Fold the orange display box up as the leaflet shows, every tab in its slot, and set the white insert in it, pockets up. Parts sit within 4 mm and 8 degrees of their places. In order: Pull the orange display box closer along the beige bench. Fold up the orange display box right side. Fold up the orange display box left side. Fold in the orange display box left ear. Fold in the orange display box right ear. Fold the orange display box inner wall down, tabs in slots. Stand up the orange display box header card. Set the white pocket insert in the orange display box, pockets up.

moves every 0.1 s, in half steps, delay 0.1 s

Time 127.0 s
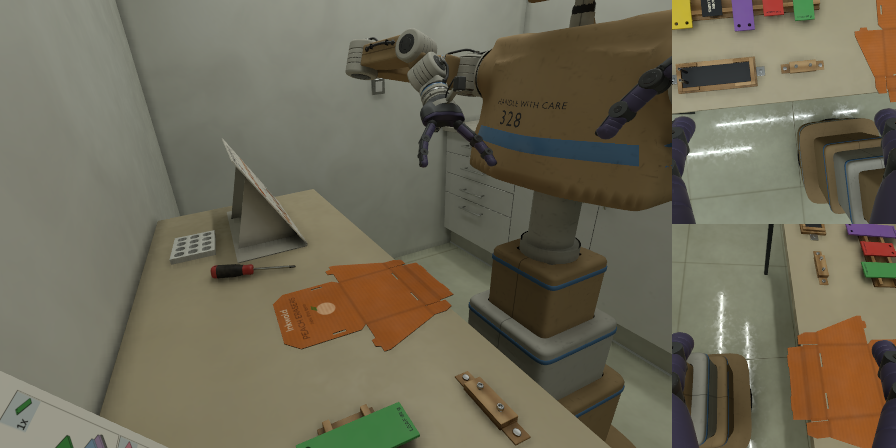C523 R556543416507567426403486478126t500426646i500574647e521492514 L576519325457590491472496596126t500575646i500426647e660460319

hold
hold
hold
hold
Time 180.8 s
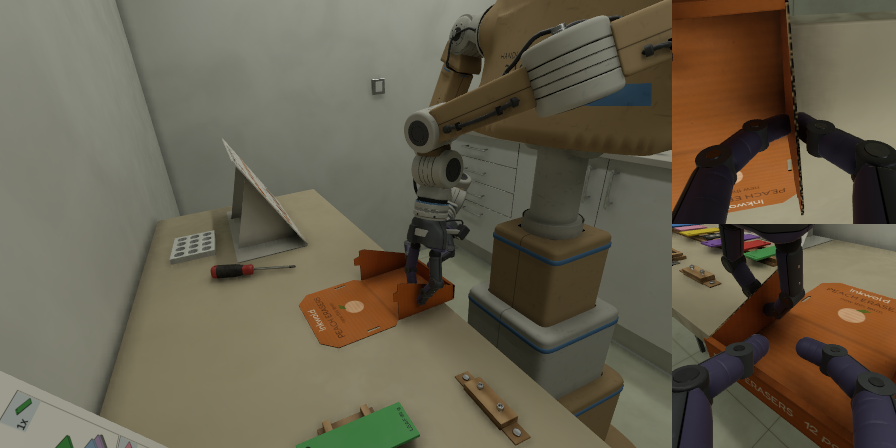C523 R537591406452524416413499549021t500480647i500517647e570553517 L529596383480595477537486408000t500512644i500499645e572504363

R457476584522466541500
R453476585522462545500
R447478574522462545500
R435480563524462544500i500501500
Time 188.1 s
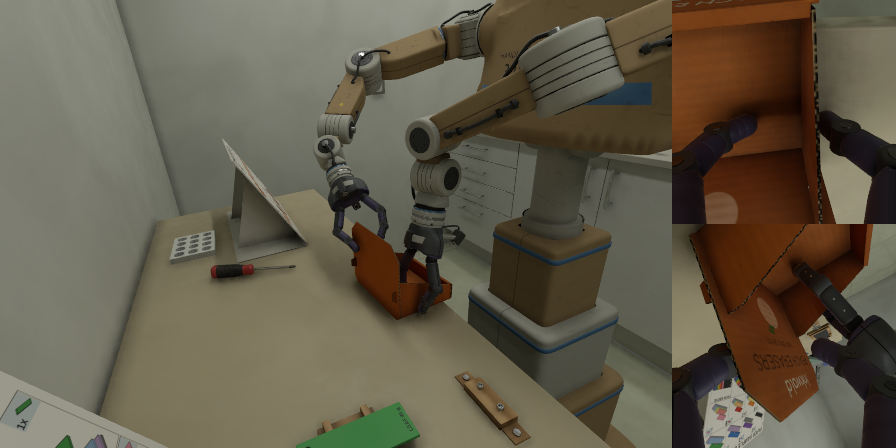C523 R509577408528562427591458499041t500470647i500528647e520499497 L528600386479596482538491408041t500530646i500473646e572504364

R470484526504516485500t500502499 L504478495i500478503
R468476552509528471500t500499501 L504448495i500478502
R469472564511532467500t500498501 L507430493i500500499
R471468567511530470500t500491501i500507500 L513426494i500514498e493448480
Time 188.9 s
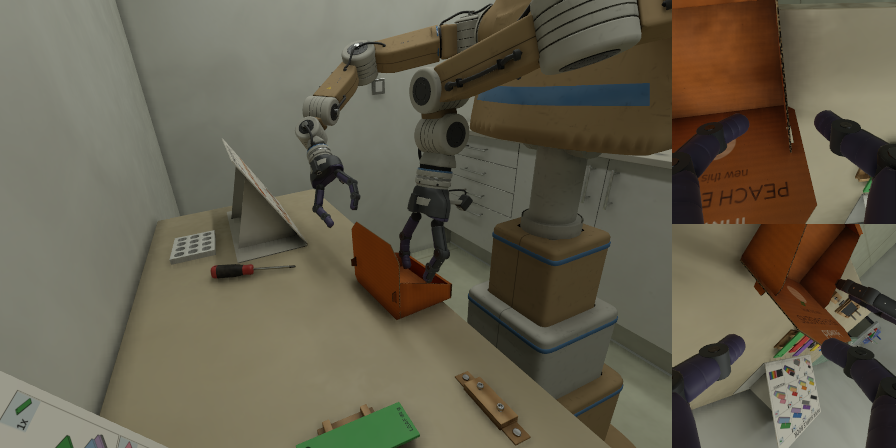C523 R496567427524563427577441475059t500462646i500537647e520491512 L530580384479596482539491408046t500530646i500468647e570490356

R484446546502488513500t500499500 L538476439556474507500
R483444549503488515500 L540474439560474509500
R481444553503488515500 L541474444559474510500
R483450549504490512500 L539476445557474508500
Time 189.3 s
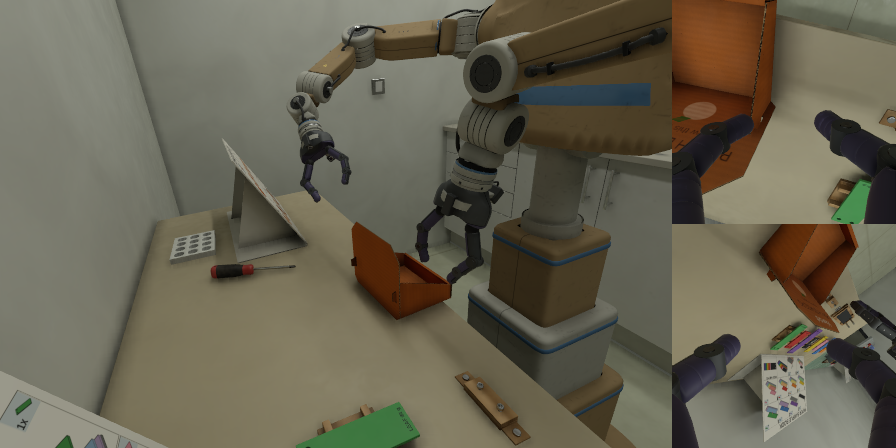C523 R491555438523567430585451480063t500460646i500539647e521480519 L537575373473595515554527420044t500531646i500470646e588492322

R492470527502494506500 L538478443559474510500
R500488507501496502500 L537478442559474510500
L537480442559474510500
L535482446554476511500
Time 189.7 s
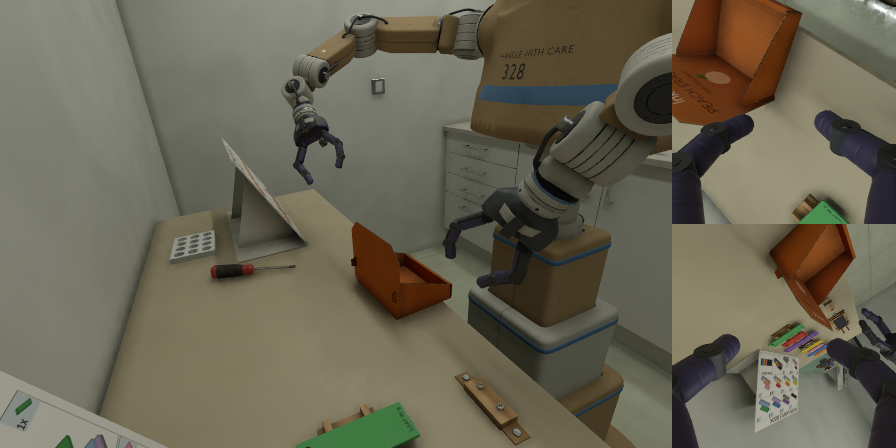C523 R488549444522570432589456484063t500460646i500539647e522475521 L545569362461580545564559450044t500531646i500470646e618498303

L523486467532486507500
hold
hold
hold
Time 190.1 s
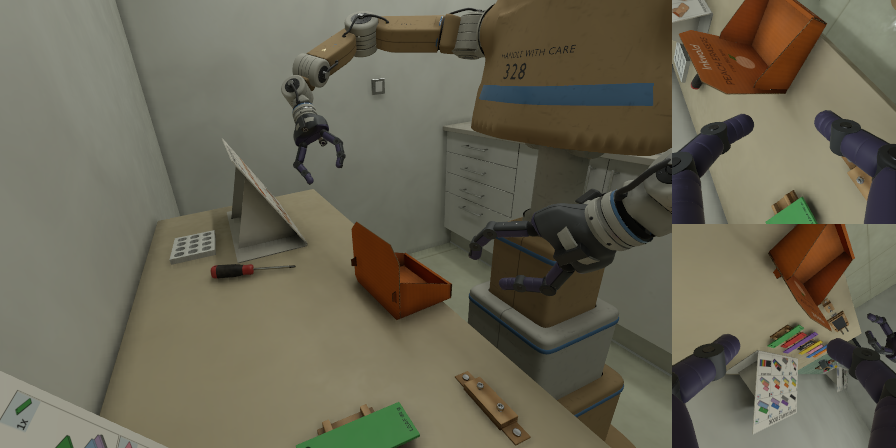C523 R488549444522570432589456484063t500460646i500539647e522475521 L549566355452565559565572474044t500531646i500470646e634499300

hold
hold
hold
hold
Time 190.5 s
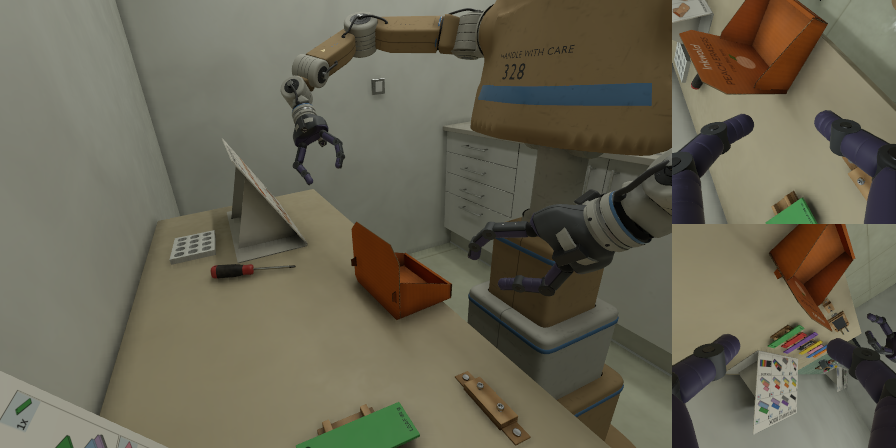C523 R488549444523570432589456484063t500460646i500539647e522475521 L549567355452565559565572474044t500531646i500470646e634500300

R502498503 B500500501
B500497506
B499490515
B499484525
B499478535
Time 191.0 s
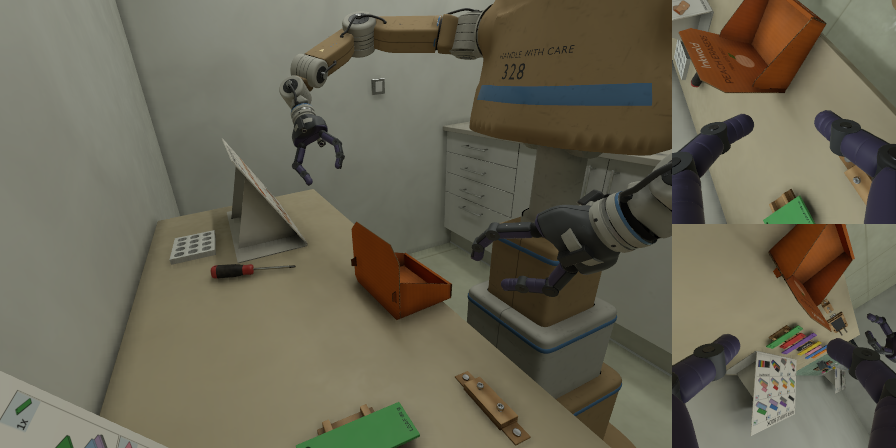C523 R488549442524570433589456486063t500460646i500539647e520475521 L551567355450565558565572476044t500531646i500470646e636500302

B498471544
B498466551
B498462559
B498457567
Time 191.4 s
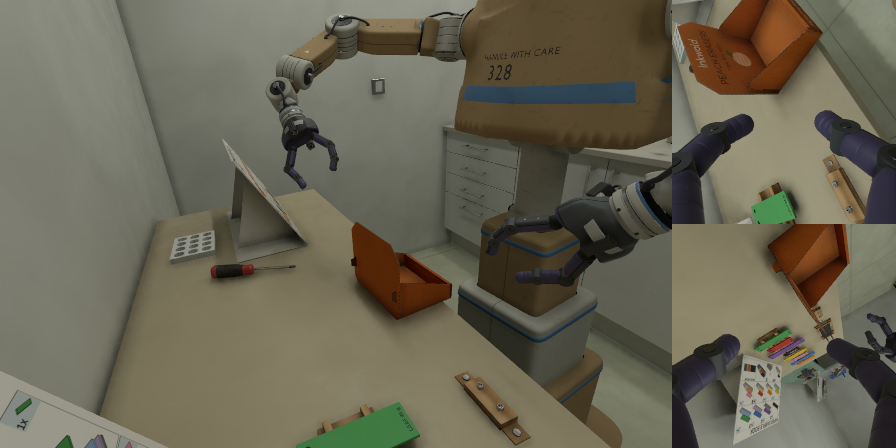C523 R484549437532570436590456497063t500460646i500539647e506475518 L558567358443565551568572484044t500531646i500470646e650500316

B499455570
B499451576
B499449580
B499449580
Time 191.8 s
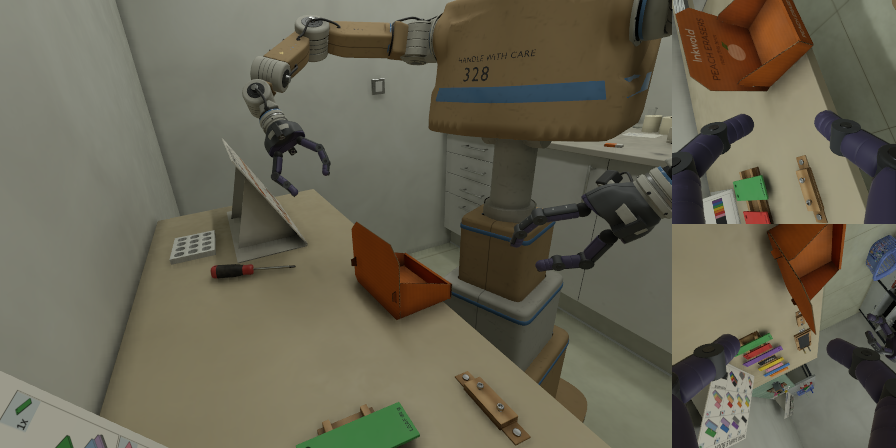C523 R480549424547570446588456519063t500460646i500539647e479475507 L571567366433565536570572501044t500531646i500470646e672500351

B498448581
B498450578
B499451575
B499452574
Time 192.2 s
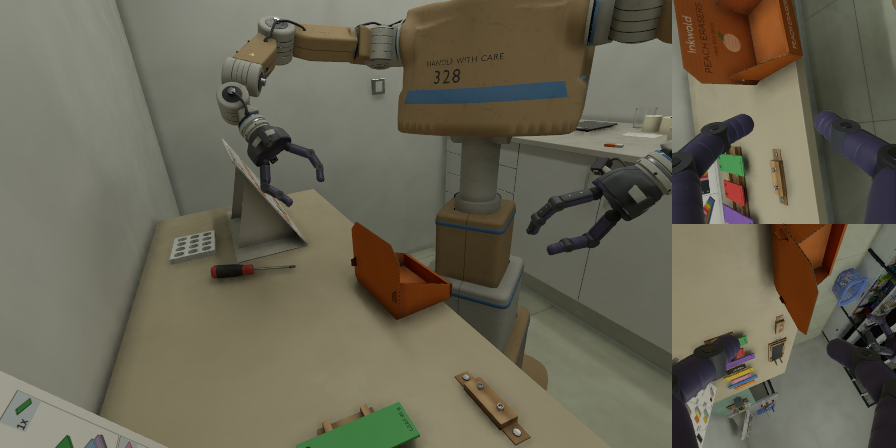C523 R479549414557570457582456537063t500460646i500539647e463475495 L580566375427565521568572516044t500531646i500470646e681500377

R500498503 B498456568
B498460562
B499465554
B499471545
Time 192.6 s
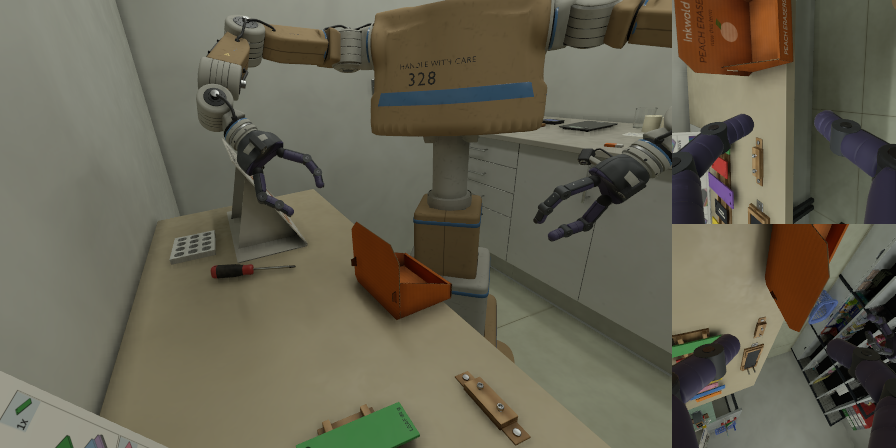C523 R480549402565570470572456554063t500460646i500539647e447475479 L587567386424565505563572530044t500531646i500470646e685500409

B499476537
B499482527
B499488518
B499495508
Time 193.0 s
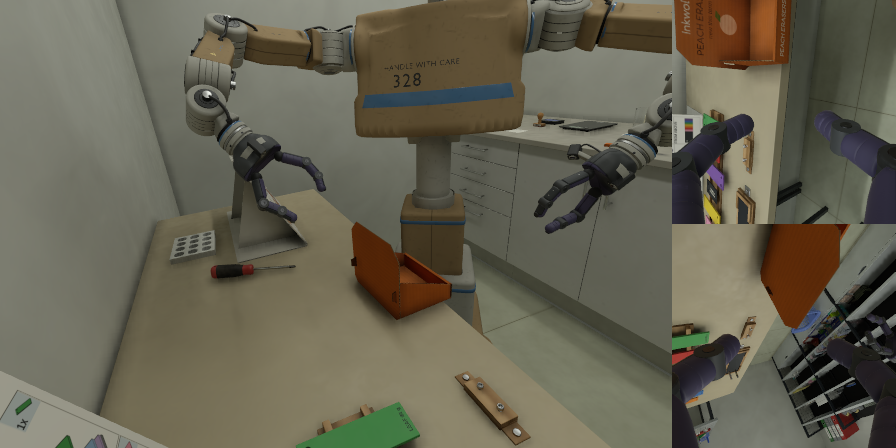C523 R481549396568570478565456562063t500460646i500539647e440475469 L589567392424565496559572537044t500531646i500470646e684500427

hold
hold
hold
hold
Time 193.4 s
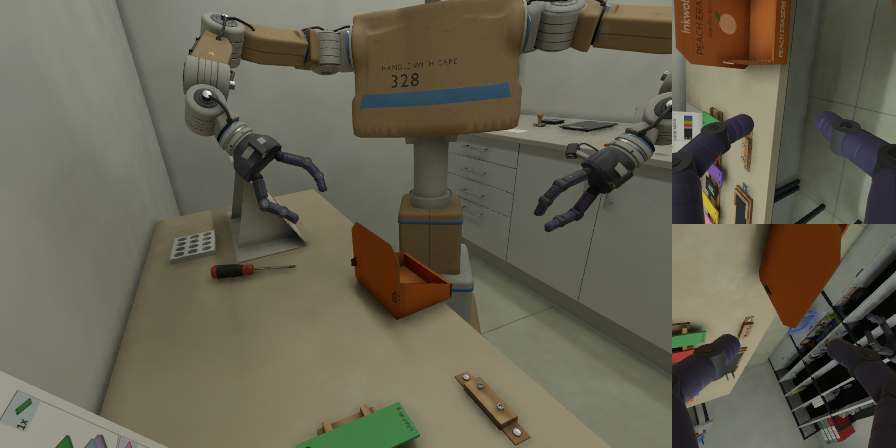C523 R482549395568570479564456563063t500460646i500539647e439475467 L590567393424565495559572538044t500531646i500470646e684500429

hold
R474504511494500502500
R448512520488500504500e479518525
R425516526489502508500e473522531
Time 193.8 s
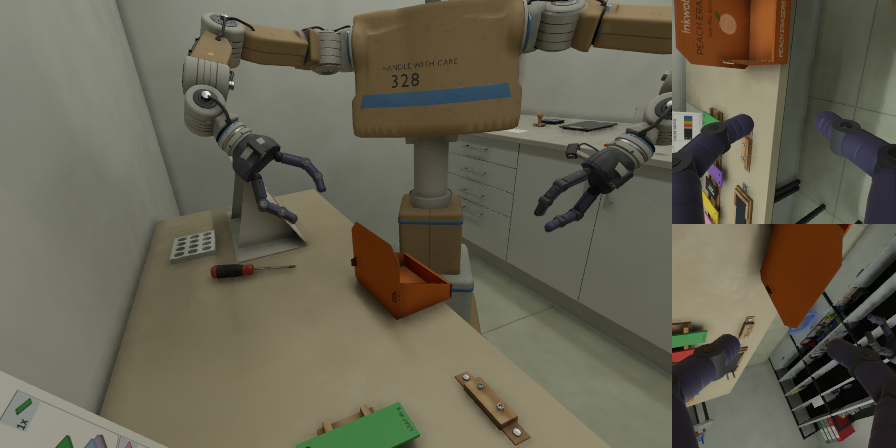C523 R478550396567570476565459564063t500460646i500539647e437476471 L590567393424565495559572538044t500531646i500470646e684500429

R408520529491508511500e475520535
R402520531496512512500
R401520536501516512500
R405520538504518512500
